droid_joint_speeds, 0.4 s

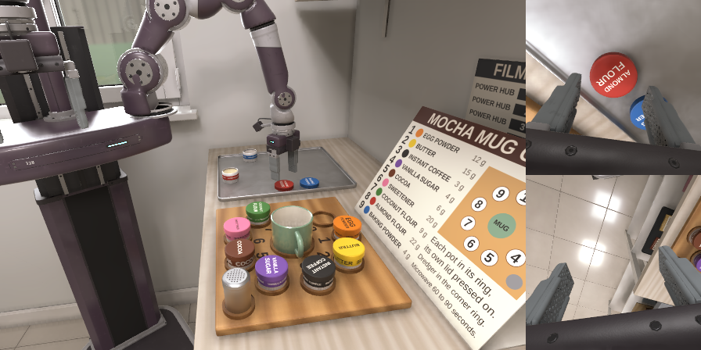R joints -24 1 11 112 0 56 24, 344 -59 330, 0 0 -100, 0 100 0, 94. L joints 60 33 35 98 1 15 -53, 236 493 56, 0 0 -100, -13 99 0, 68. Torso joints 806. Base. Camera 893 -67 436, -74 54 -41, 61 79 -5

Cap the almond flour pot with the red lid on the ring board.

[0.00, 0.00, 0.00, 0.00, 0.00, 0.00, 0.00, 0.00, 0.01, 0.26, 0.06, -0.17, -0.01, -0.15, -0.07, 0.28, 0.000, 0.000, 0.000, 0.000]
